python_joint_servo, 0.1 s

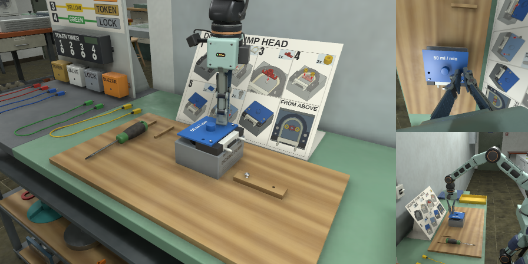R joints 4 46 -4 81 4 53 63, 610 -65 917, 0 0 -100, 95 31 0, 9. Torso joints 377. Base. Camera 65 -375 1191, 73 51 -45, 57 -82 0
arm.servo_j([0.069, 0.799, -0.068, 1.413, 0.062, 0.930, 1.099])
arm.gripper.move(0.009)
torso.move(0.377)
base.move(0.000, 0.000, 0.000)

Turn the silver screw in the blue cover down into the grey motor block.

arm.servo_j([-0.013, 0.819, -0.197, 1.393, 0.178, 0.945, 1.549])
arm.gripper.move(0.000)
